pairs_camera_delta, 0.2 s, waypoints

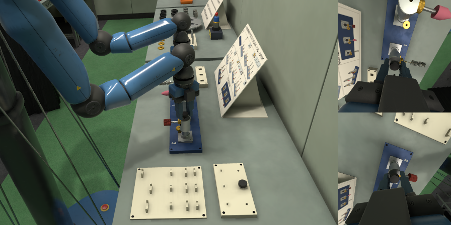R 55 4 1000, 5 82 57, -87 31 -37, 31. L 58 -164 1201, 5 82 57, -100 4 3, 31. Base. Camera 707, -5 -82 -57

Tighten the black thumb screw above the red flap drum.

R: position x=+0 y=+0 z=+0 rotation rx=-1.5 ry=-23.7 rz=-16.6 | L: position x=+0 y=+0 z=+0 rotation rx=-1.4 ry=-22.3 rz=-15.6 | base forward=+0 left=+0 turn_left=+0.0
